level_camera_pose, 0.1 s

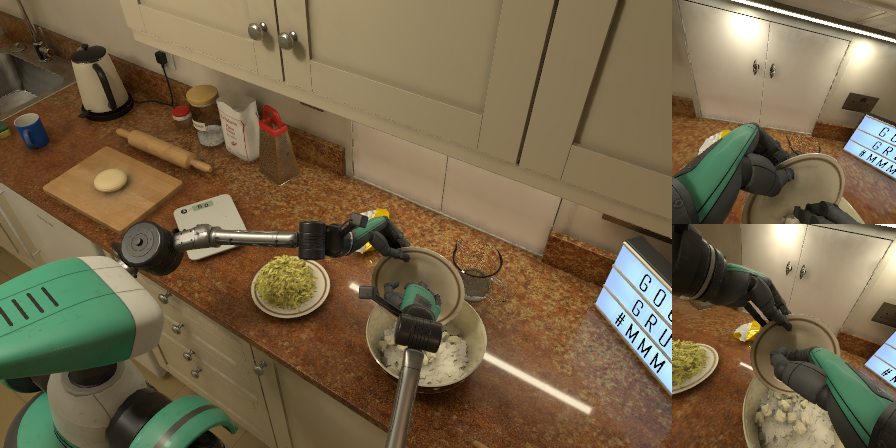R 84 902 660, -31 90 31, 52 -11 84, 15, tips 52 82 84, 22 113 121, 4 111 125, -13 114 119, -34 117 92. L 109 841 766, 73 66 -17, -29 7 -95, 0, tips 15 -38 124, 21 -51 126, 2 -50 124, -12 -48 120, -27 -48 108. Camera 1082, -3 70 71, 100 4 0
R521725415469590531552489584015t500500500i500500500m500500500r500500500l500500500 L527710442573566483471507405000t500500500i500500500m500500500r500500500l500500500

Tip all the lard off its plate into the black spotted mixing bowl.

R519731420467590529551491585015t499500500i499500500m500499500 L527710442573566483471507404000t507461478i498523489m502505498r500502499l499500501
